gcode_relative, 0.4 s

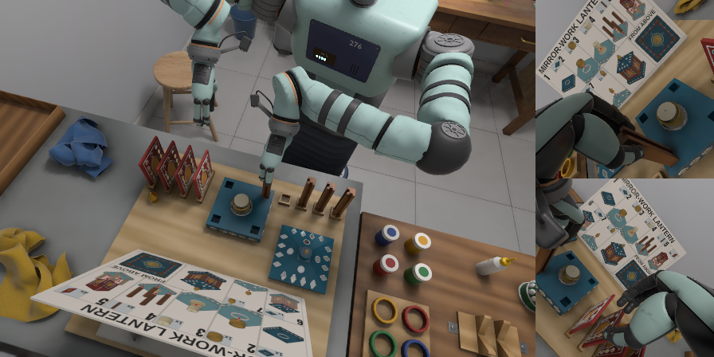R 466 -172 1038, 0 0 -100, 94 34 0, 30, tips 13 18 105, 18 60 105, 3 61 105. L 484 1 958, 0 0 -100, -96 -27 0, 17, tips 12 -23 105, 17 -52 106, 3 -53 105. Base. Camera 807 140 1543, -46 -20 -87, -50 86 7

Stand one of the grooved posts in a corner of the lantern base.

T2 G91 G1 X-1.1 Y-0.9 Z-10.7 A0.0 B0.0 C0.0 S2.3
